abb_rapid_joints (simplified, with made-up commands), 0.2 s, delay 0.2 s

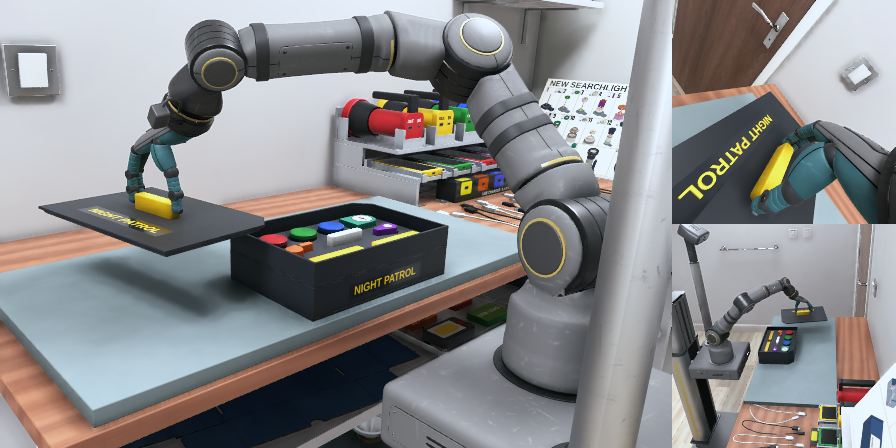R joints 16 41 78 87 -73 64 62, 503 284 150, 0 0 -100, 98 18 0, 72, tips 13 -3 105, 18 82 105, 3 82 106. Torso joints 480. Base. Camera -229 650 360, 69 -66 -29, -68 -73 4
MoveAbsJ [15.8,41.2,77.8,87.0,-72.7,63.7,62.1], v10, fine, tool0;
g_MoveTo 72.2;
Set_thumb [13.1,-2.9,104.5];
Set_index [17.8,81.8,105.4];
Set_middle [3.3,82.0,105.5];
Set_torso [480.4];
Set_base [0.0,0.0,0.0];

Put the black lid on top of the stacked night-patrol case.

MoveAbsJ [50.9,49.2,102.3,106.9,-63.7,54.2,27.5], v800, fine, tool0;
g_MoveTo 57.2;
Set_thumb [13.2,13.5,105.7];
Set_index [16.9,70.6,106.5];
Set_middle [3.2,77.0,105.6];
